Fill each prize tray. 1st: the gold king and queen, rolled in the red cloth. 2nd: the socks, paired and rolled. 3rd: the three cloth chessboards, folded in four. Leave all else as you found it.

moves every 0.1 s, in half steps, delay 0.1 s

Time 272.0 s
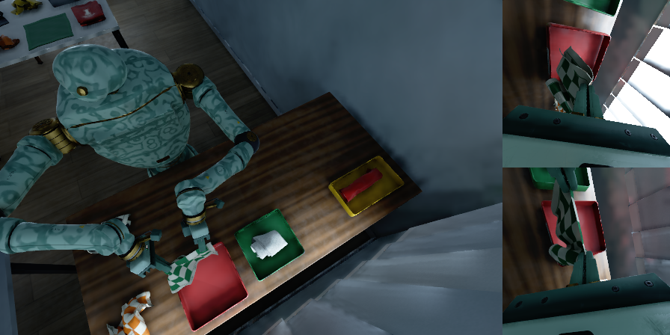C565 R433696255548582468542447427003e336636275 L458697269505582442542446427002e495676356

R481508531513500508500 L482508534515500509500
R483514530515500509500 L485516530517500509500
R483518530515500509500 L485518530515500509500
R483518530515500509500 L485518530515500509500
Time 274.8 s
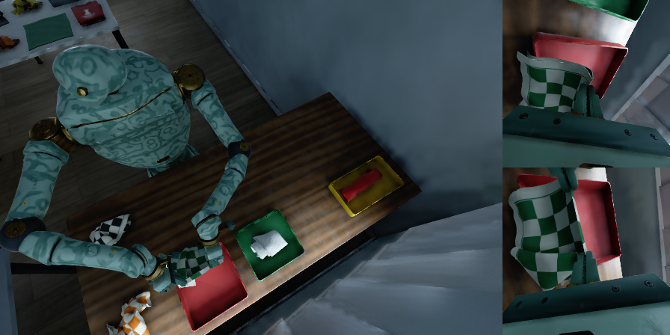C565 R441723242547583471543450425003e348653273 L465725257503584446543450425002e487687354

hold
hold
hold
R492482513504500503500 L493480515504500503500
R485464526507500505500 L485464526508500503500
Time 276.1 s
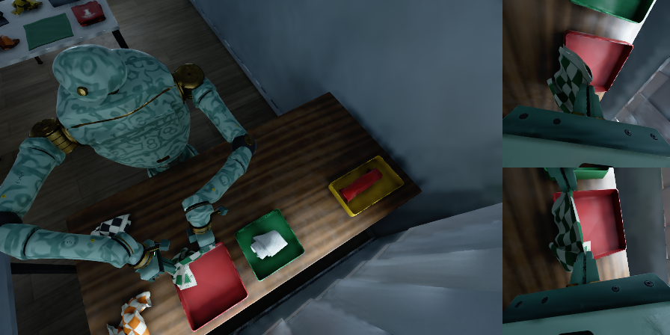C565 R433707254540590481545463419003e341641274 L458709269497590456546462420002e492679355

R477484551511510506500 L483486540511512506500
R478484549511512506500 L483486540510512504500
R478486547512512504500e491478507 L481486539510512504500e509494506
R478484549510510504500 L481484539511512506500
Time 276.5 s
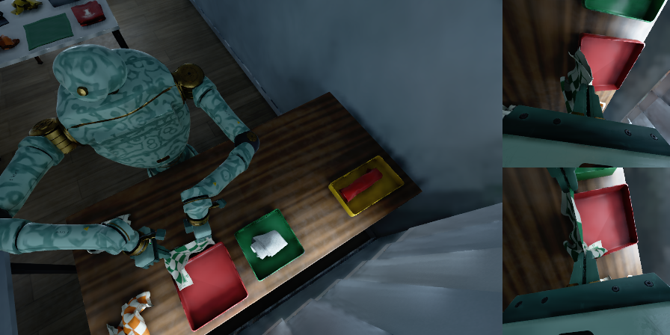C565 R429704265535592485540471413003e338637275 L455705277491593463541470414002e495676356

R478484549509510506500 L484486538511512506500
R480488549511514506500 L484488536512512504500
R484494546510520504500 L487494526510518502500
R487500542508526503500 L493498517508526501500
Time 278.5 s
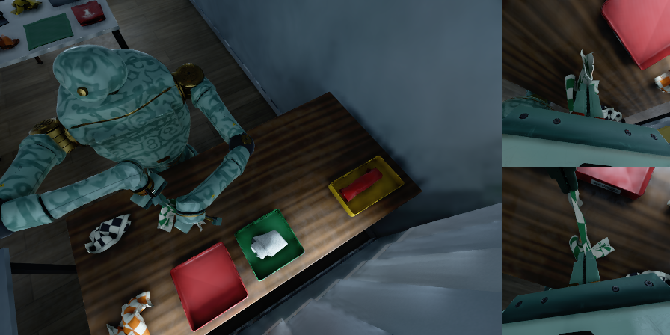C565 R419705309518597485447496415003e353632278 L444706294477597510447496415002e488673350

R508508526504532499500 L488508500502532498500
R508508526502534498500 L488508502500532498500
R508510526502534500500e537500510 L486510502500532498500
R510510526502532500500e537504510 L485510504502532498500
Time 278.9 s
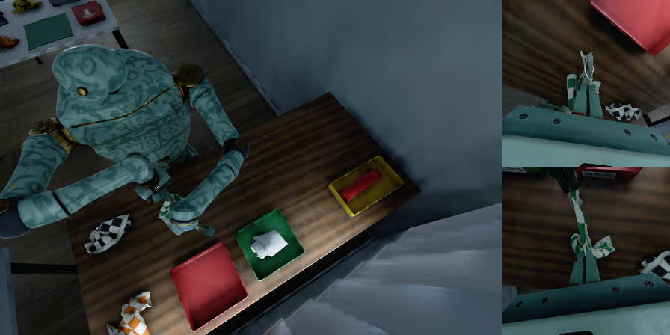C565 R421707315514597483428498431003e361633280 L441708294481597517428498431002e484673346

R510508524502532498500e533510510 L483510503502532498500e482488487
R509508522502530498500 L483508503500530498500
R504504513502518500500 L489504502500520498500
R501500506502506500500
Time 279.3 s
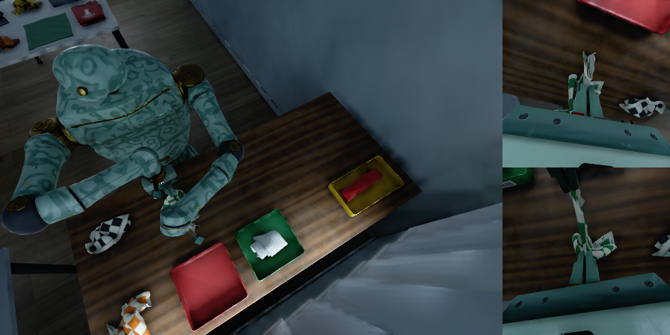C565 R423709319511598482414500449003e367635282 L438711295487597522414500449002e480672344

R500500502
hold
hold
hold
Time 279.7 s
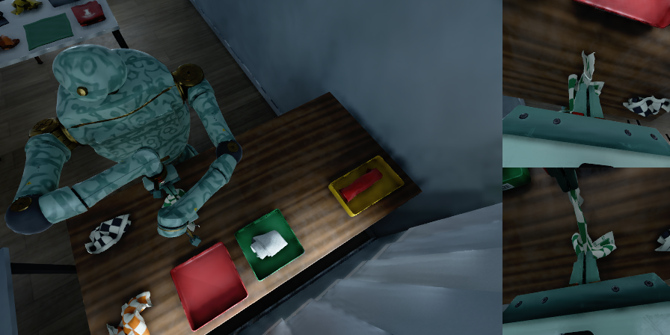C565 R423710319510598482414500450003e367635281 L438711295487597522413500450002e480672344

hold
hold
hold
hold
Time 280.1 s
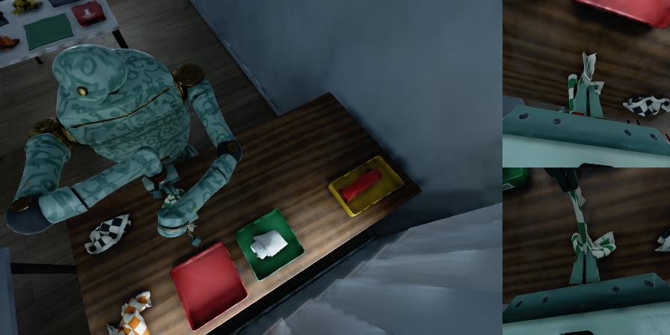C565 R423710319510598482414500450003e367635281 L438711295487597522414500450002e480672344

hold
R500514502 L500514502
R500530502 L500530502
R500538500 L500538500
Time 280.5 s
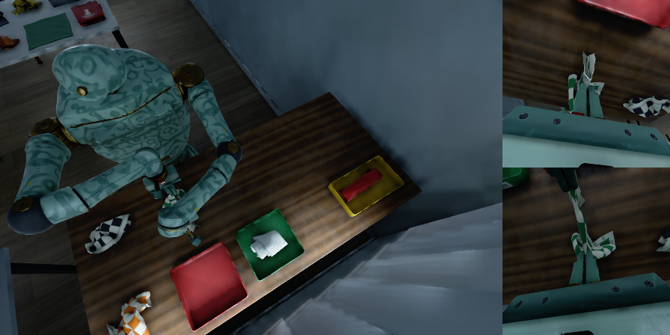C565 R423713320510598482414500450003e368637281 L438714295487597522414500450002e480674344

R498536500 L500536500
R498536502 L500536500
R500536502 L500536500
R500536502 L500536500
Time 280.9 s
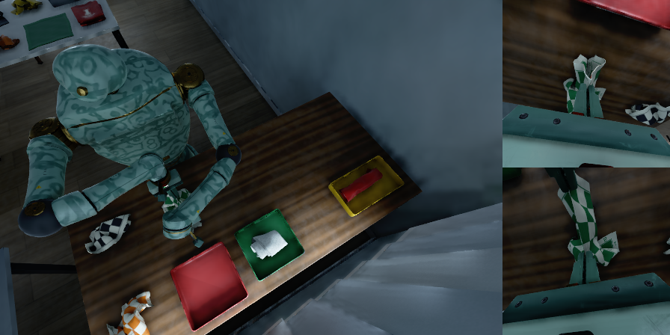C565 R423720319510598482414500450003e369641281 L438721295487597522414500450002e479679345

R500534502 L500532500
R500520502 L498520502
R498506502
L500500500
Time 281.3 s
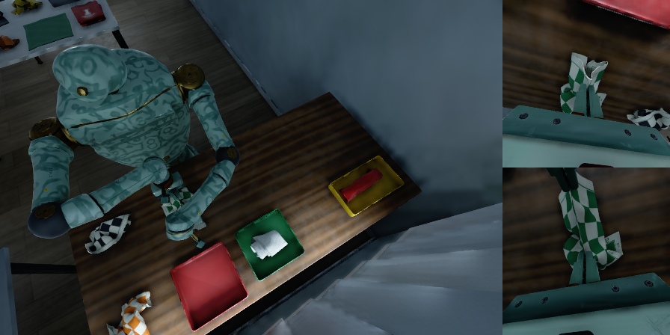C565 R423726320510598482414500449003e371646281 L438727295487597522414500450002e477684346

hold
hold
hold
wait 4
R500496502500500500528
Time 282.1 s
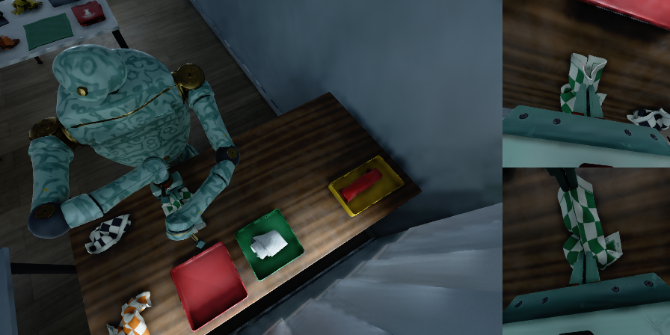C565 R423726319511598482414500450003e371646281 L438727295487597522414500450002e477684346

R500494502
hold
R500498500
hold
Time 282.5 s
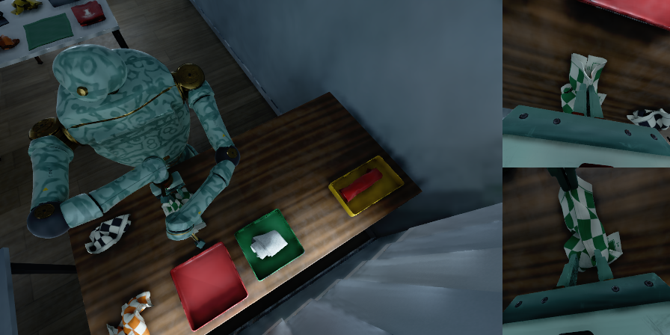C565 R423725320510598482414500450031e370645281 L438727294487597522414500450002e477684346

hold
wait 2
R477496492504490503500 L516500511498490500500
R456496483507480505500 L533500520496478497500
R453496480507474505500 L537500520496474497500
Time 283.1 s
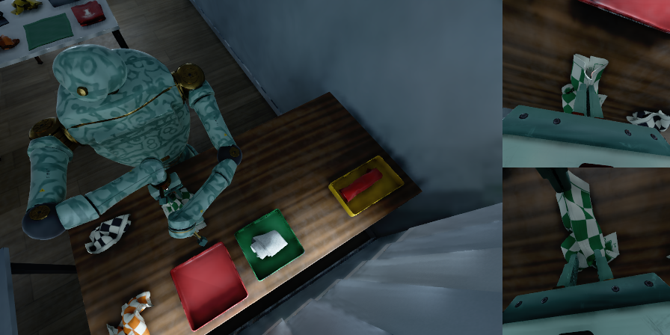C565 R420725318510598485416500445031e368645280 L440727296487597520416500445002e479684347

R459498481507472505500 L537502518496476497500e537512531
R467504480507470505500 L537502518498476498500e533512532
R475508480505470507500 L535502518498474498500
R481512479503468507500 L534502518498472498500
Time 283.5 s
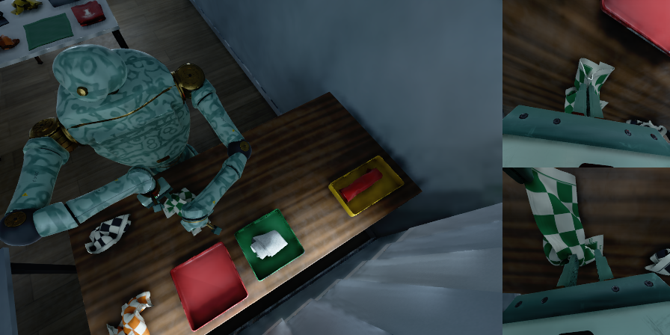C565 R412725313508599492432500427031e354644275 L449728300485598514430500429002e489687356

R483518479505468507500 L532502517498472498500
R485522481505470507500 L532502516500474498500
R487526482503470505500 L530504515500474498500
R489530484503468505500e498504500 L528504515498474498500
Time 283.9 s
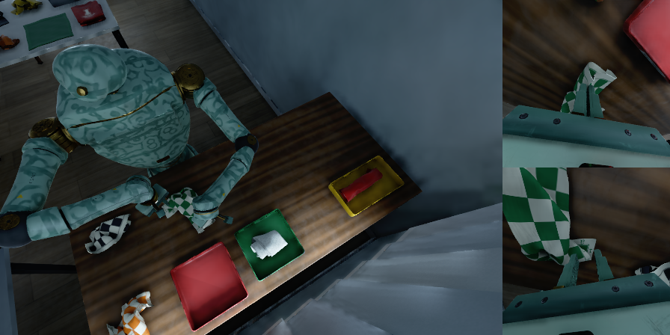C565 R408730309505600497451500413031e351645274 L456728304484598511446500416002e496687362

R490534488503468507500 L528502513498474498500
R491540490503468507500 L529502511500474500500
R491546490501470504500 L527502511500474498500
R495530493500482502500 L515502507498484498500
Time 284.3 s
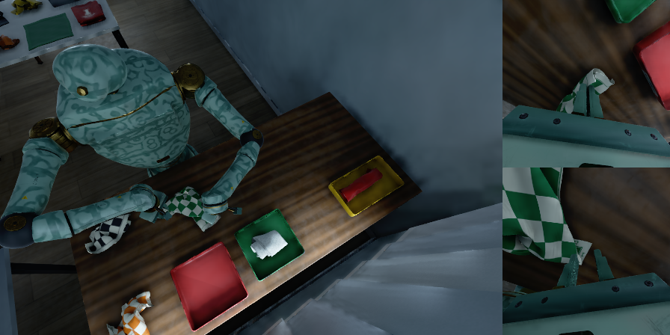C565 R407739306500600500473500404031e352648274 L462729306483598507464500407002e500687368

R498510500
hold
R500498502500500500500
hold
hold
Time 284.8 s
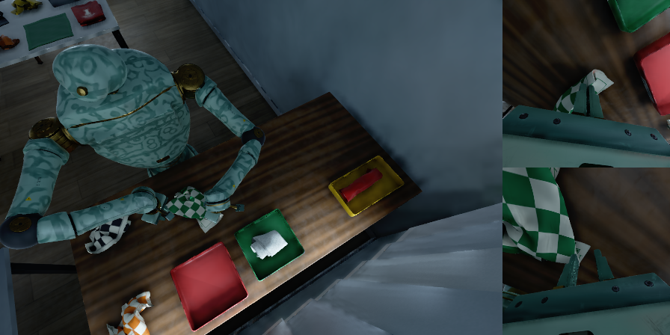C565 R406740306500600500476500403031e353649274 L463729306484599506466500406002e501687368

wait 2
R499510494
R500520488
R500522488
R501522494
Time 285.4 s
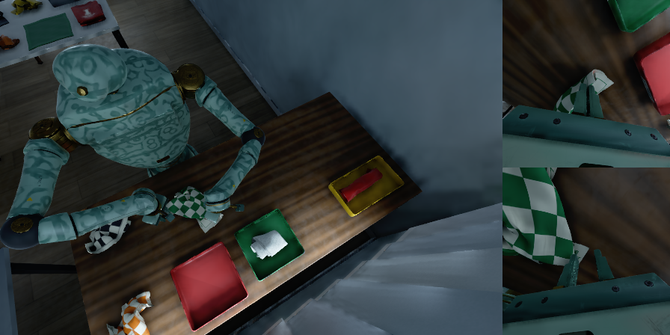C565 R406743304500600500476500403031e352650274 L463729306484599506466500406002e501687368

R502522502
R503520507
R503520509
R501520508
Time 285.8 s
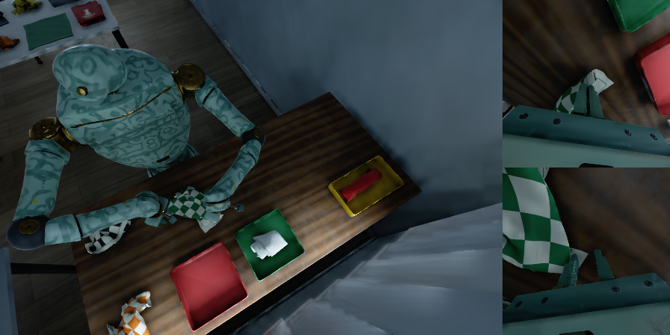C565 R407748304500600500476500403031e354654274 L463729306484599506466500406002e501687368

R501512504
R500504502
hold
hold
R500504502
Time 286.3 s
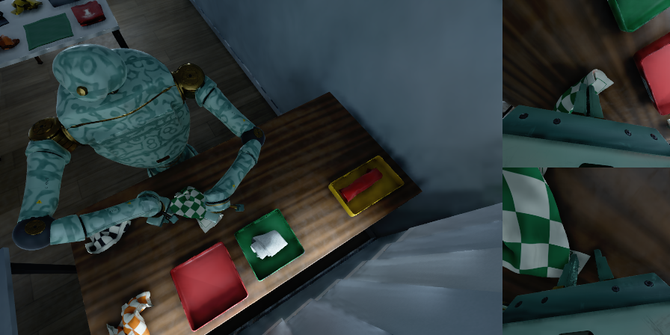C565 R407750305500600500476500403030e355655274 L463729306484599506466500406002e501687368

R500506502
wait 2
R498506500500500500497
hold
R500506500500500502497
hold
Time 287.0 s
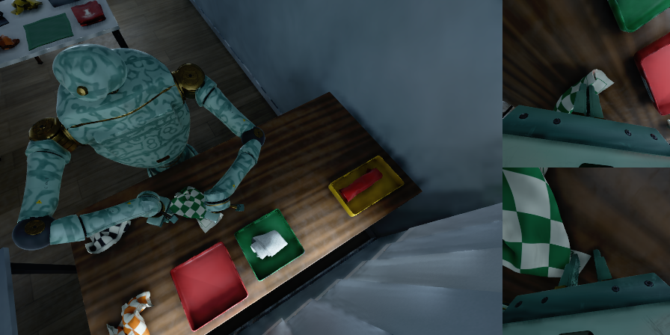C565 R407750305500600501476501403025e355656274 L463729307484599506466500406002e501687368

R498506498498500500497
hold
R498506498498500500497
hold
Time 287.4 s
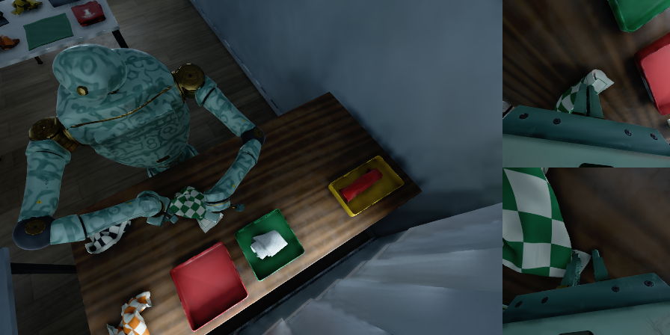C565 R407750305501600500476500403020e355656274 L463729307484599506466500406002e501687368

R498506498500500502497
hold
R498506498498500500497
hold
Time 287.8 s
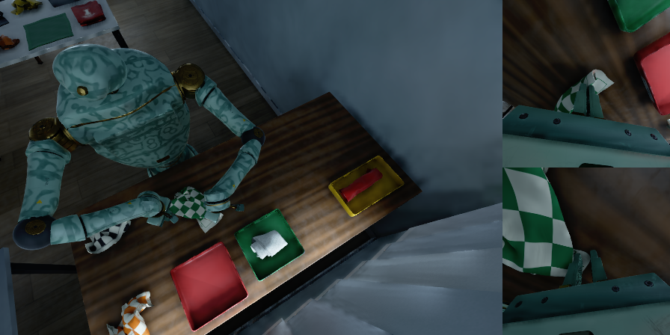C565 R407750305500600500476501403015e355656274 L463729306484599506466500406002e501687368

R498506498498500500497
hold
R498506498500500502497
hold
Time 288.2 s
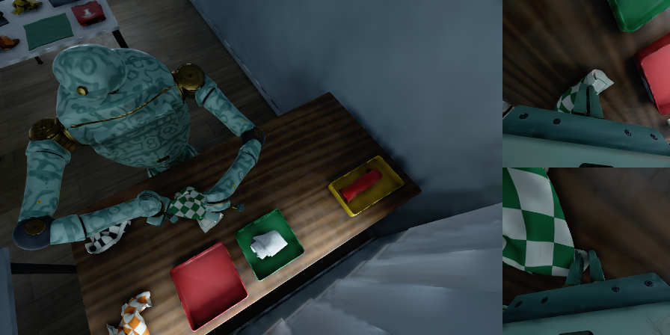C565 R407750305500600500476500403009e355656274 L463729306484599506466500406002e501687368

R498506500500502500497
hold
hold
hold
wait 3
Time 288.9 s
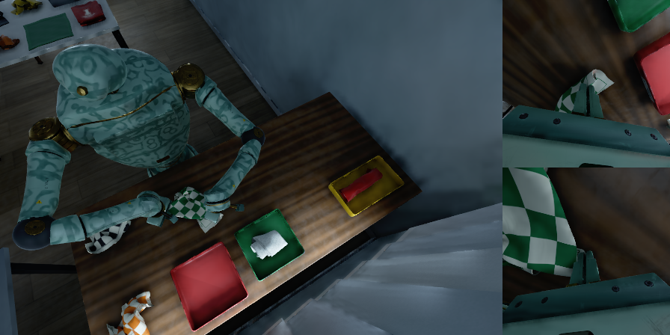C565 R408750305501600501476501403003e355656274 L463729306484599506466500406002e501687368

hold
R494490499498500502497 L509510510500498500500
R492474501 L519522517500496500500
R493466505500500500500 L523526520500496500500
R490468509500500500505 L523526520500496500500
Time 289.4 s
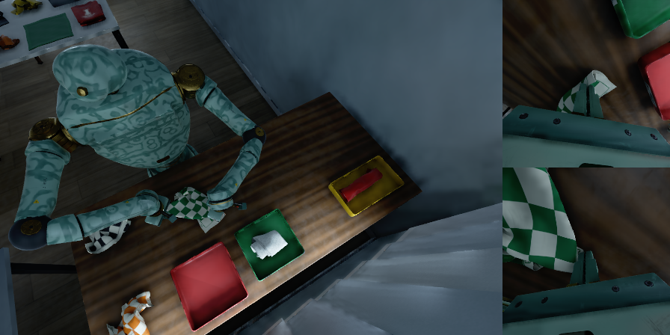C565 R406746306500600500475500403002e353653274 L466733309484599505468500405002e502690372

R488474512 L521528520500496500500
R487478516 L521528520500496500500
R482480521 L521528520500496500500
R479482527 L521530520500496500500
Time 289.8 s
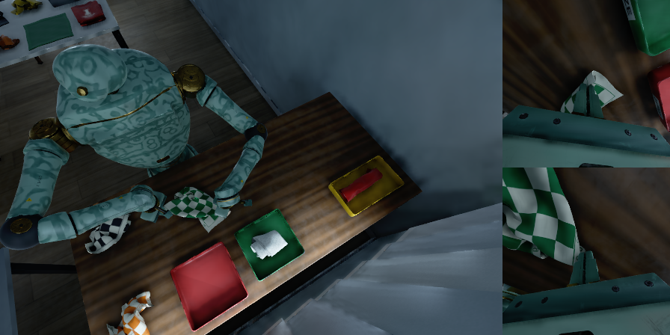C565 R404741308500600500476500403002e352650274 L470739313483598505470500405002e504692377

R477484531 L519530517500496500500e500524526
R475488530 L517528517
R483494519 L510518512500498498500
R492498509
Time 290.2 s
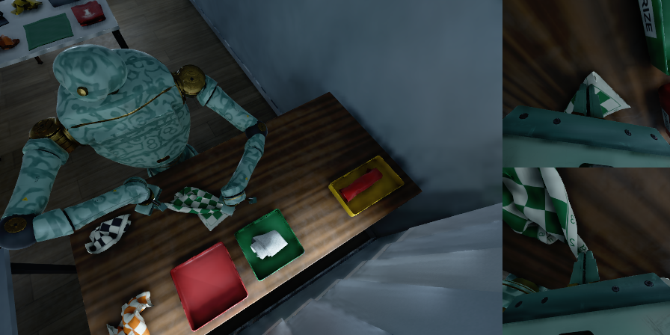C565 R399738314500600499476500403002e350648274 L474745316483598505472500404002e504697382

hold
hold
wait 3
L500496500500500502528
L500494500
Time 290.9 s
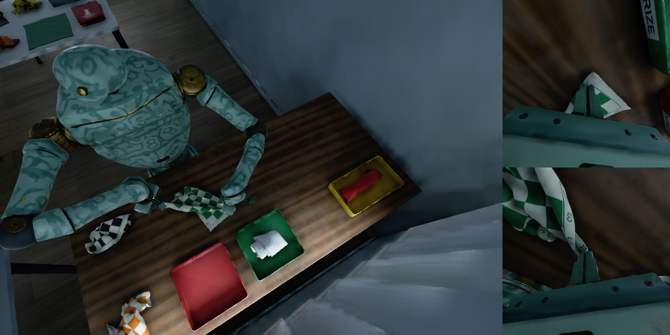C565 R399738315500600500476500403002e350648274 L474745317484599505473500404002e504697383

hold
hold
hold
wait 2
L495472495499500494500
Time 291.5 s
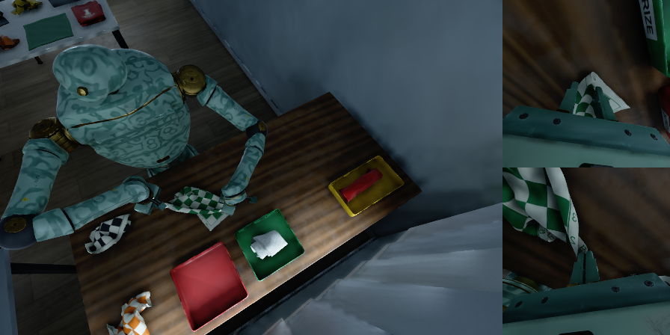C565 R399738315500600500476500403002e350648274 L474744316483598505473500404030e504696383

L490448486496500487500
L483458479496500487500
L478484474498500489500
L473498467499498492500
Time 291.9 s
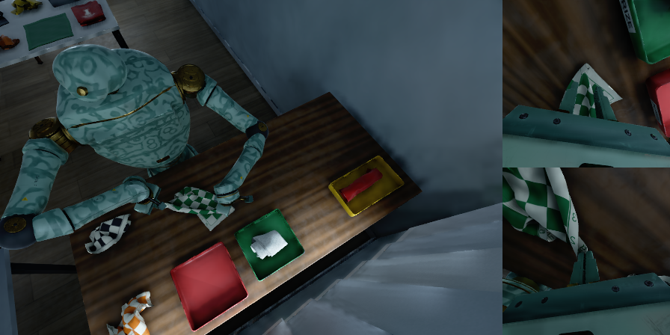C565 R399738315500600500476500403002e350648274 L471737312492600502473500404030e504692377

L468500464499498494500
L460502459497498493500
L455504454497500491500
L448508447497500491500
